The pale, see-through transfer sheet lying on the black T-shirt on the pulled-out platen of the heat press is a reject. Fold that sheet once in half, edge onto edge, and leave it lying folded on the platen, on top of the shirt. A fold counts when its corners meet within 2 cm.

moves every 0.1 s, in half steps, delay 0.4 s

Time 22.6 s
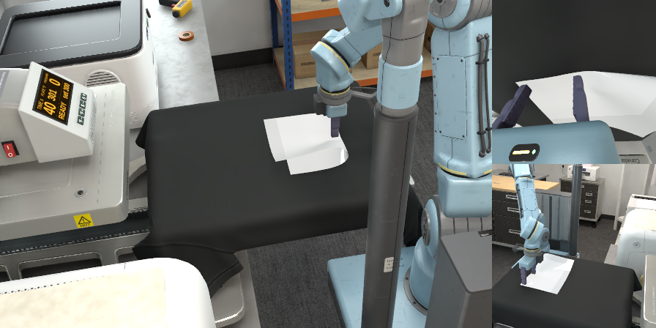C540 R533709519500600502512502401072e575606471

hold
hold
R501510504498500500500
R501512504479500497500
R500512502459500494512
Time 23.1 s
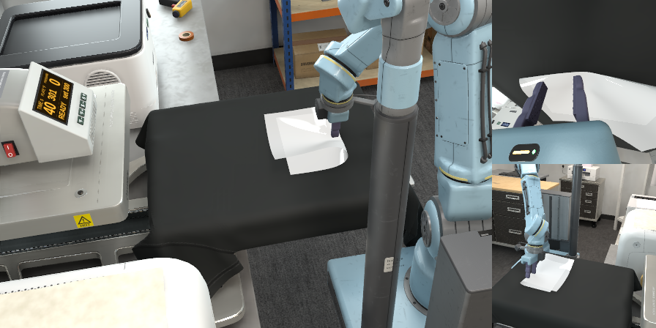C540 R533708519498598520511520403037e574604462

R500510492462500495500
R501506481477500500524
R503506470
R504508474496500499524
R504508474
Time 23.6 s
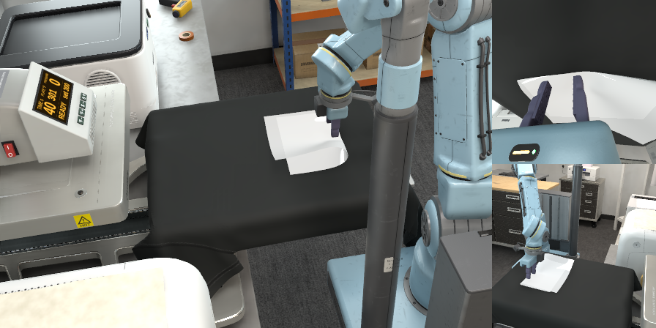C540 R533709519500600505511505401037e575606469

R504508476
R502510483500500500500
R501510487502500500500
R500502492500500500500
R501494496500500500500
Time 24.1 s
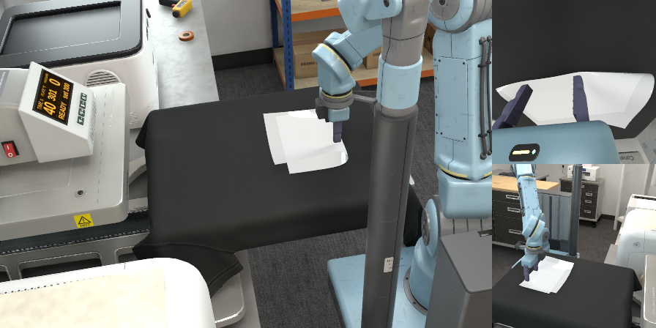C540 R534708513500600497511497401072e575605467

R499484496
R495476497
R489472499
R483470498
R477466498
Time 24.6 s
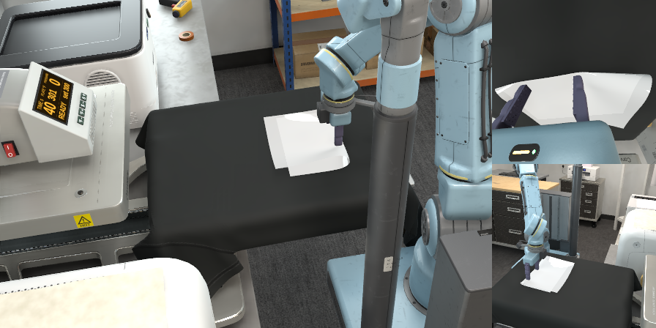C540 R534708511500600501511501401072e575604463

R472464497
R466468494
R457476494
R449488495
R447500495
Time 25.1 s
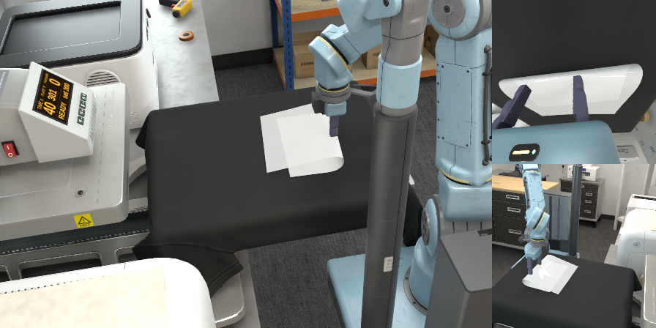C540 R531700510500600500511500401072e574603458

R447514493
R451524494
R460532496
R470534497
R483522498
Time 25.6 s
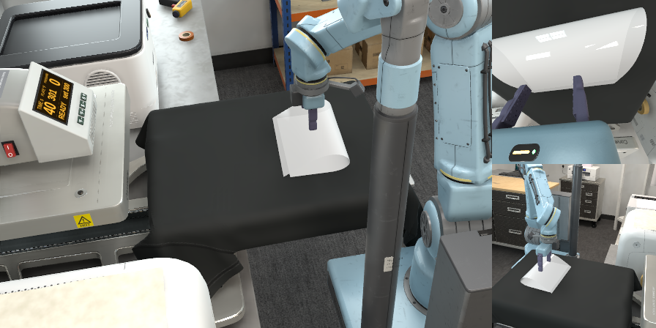C540 R519695509500600500511500401072e572604461

hold
hold
hold
R500494500
R500486500
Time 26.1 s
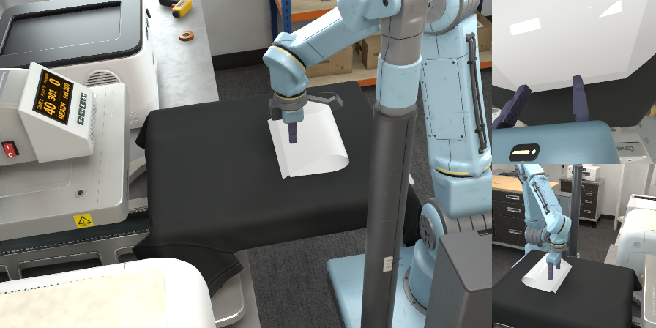C540 R509702508500600500511500401072e567607471

R502478501
R506472500
R510460499
R515448500
R519436503
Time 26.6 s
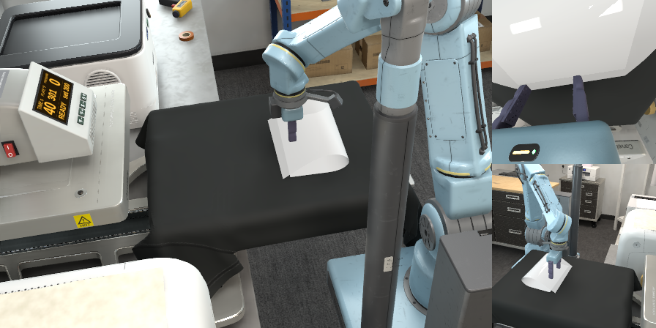C540 R509699508500600500512500401072e568606469

R523428502
R523430502
R521440503
R517456504
R513472501
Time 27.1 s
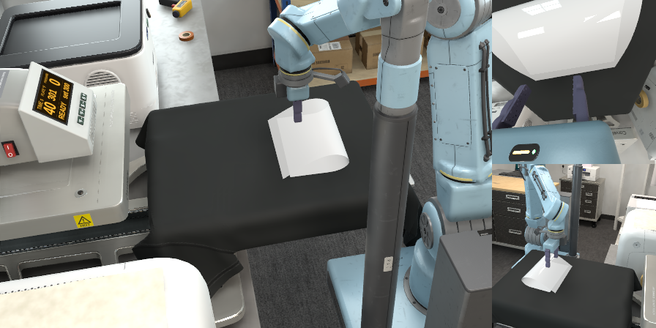C540 R513686508500600501511501401072e571604461

R506488500
hold
hold
R518530497500502500500
R538562496500504500500
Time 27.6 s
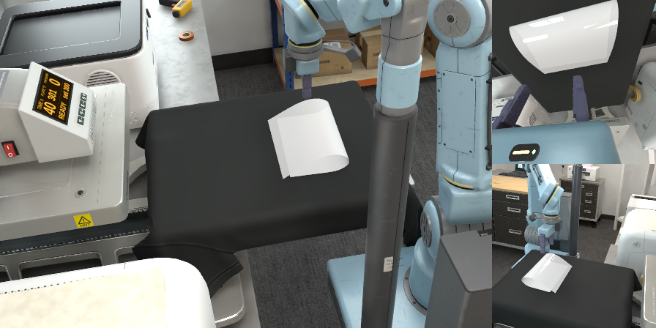C540 R518674509500600500511500401072e572602452

R547586498500504500500
R546592503
R543574506
R536548505
R523536502
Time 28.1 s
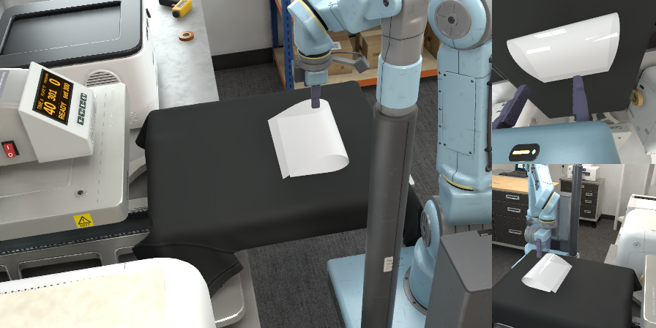C540 R523683508500600500510500400072e573602450

R513534501
R509530502
R513524501
R523522502
R532522502
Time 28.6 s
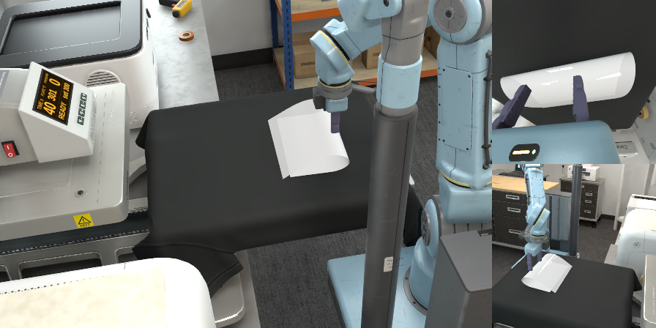C540 R532699509500600500509500400072e574602454

R523522502
R513520501
R504512501
hold
R498492500
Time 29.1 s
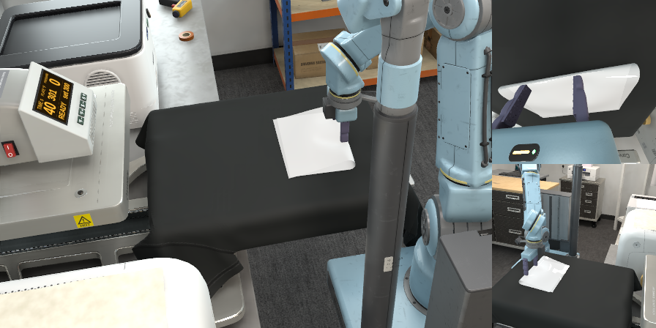C540 R538706509500600500509500400072e575603457

R494480500
R489472499
R485470498
R481468497
R475464498
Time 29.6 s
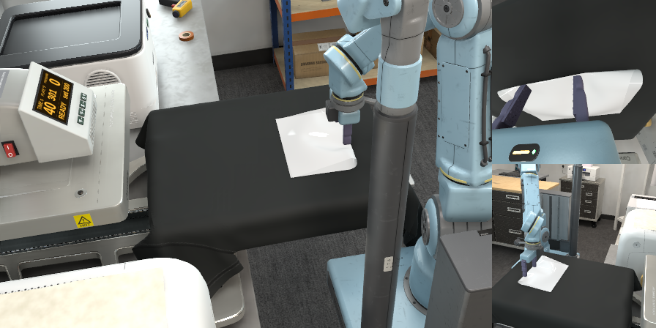C540 R539706509500600500509500400072e575603458

R468466498
R462474495
R453486495
R447498495
R447512495e495508545
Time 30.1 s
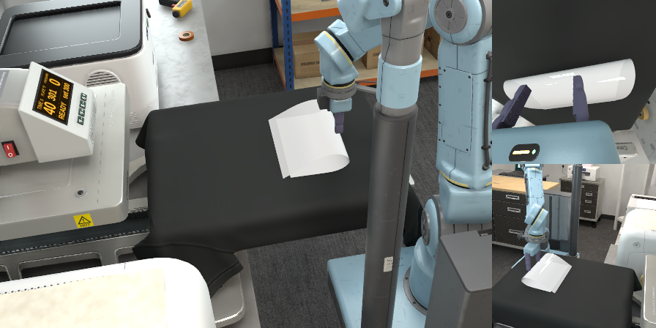C540 R533697509500600501509501400072e574602453

R449522495e493512551
R458532498e486514551
R466536496
R481524497
hold
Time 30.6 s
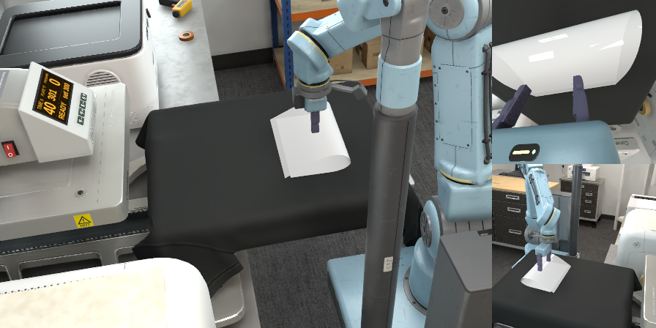C540 R520697507500600500509500400072e572603459

hold
R502500500
hold
hold
R500494500
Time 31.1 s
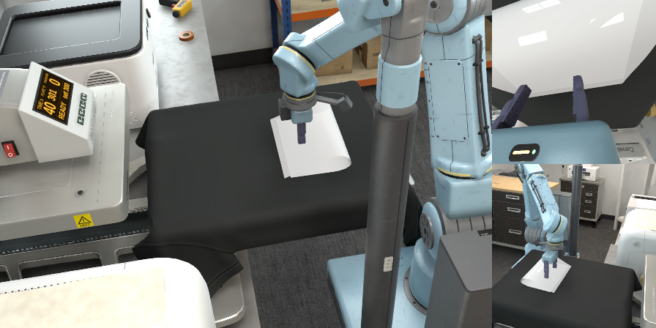C540 R514702507500600500509500400072e570606468

R500486500
R502478501
R504470501
R508458500
R515448500
R521436501
